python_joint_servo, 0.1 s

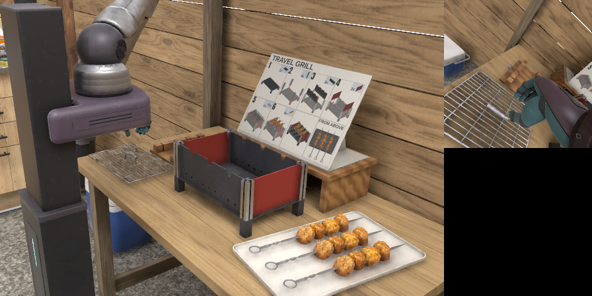R joints -35 63 32 121 54 -59 -20, 299 332 132, 0 6 -100, 99 17 1, 29, tips 15 24 124, 21 69 125, 4 69 125, -12 69 122, -27 71 110. Torso joints 855. Base. Camera -404 -1077 686, 57 73 -37, 79 -61 2
arm.servo_j([-0.615, 1.108, 0.552, 2.107, 0.947, -1.022, -0.353])
arm.gripper.move(0.029)
arm.move_thumb(0.015, 0.024, 0.124)
arm.move_index(0.021, 0.069, 0.125)
arm.move_middle(0.004, 0.069, 0.125)
arm.move_ring(-0.012, 0.069, 0.122)
arm.move_little(-0.027, 0.071, 0.110)
torso.move(0.855)
base.move(0.000, 0.000, 0.000)

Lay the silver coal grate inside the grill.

arm.servo_j([-0.648, 1.199, 0.534, 2.059, 0.892, -1.047, -0.328])
arm.gripper.move(0.030)
arm.move_thumb(0.015, 0.025, 0.124)
arm.move_middle(0.004, 0.068, 0.125)
arm.move_ring(-0.012, 0.070, 0.122)
